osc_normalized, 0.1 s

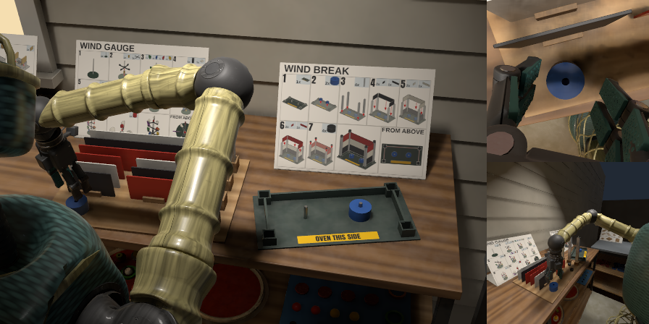R 504 337 95, 14 -4 -99, -25 -97 1, 70. Base. Camera -322 -611 1040, 70 38 -61, 45 -89 -3

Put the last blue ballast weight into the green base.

[0.001, 0.001, -0.010, 0.000, 0.000, 0.000, -0.25, 0.000, 0.000, 0.000]
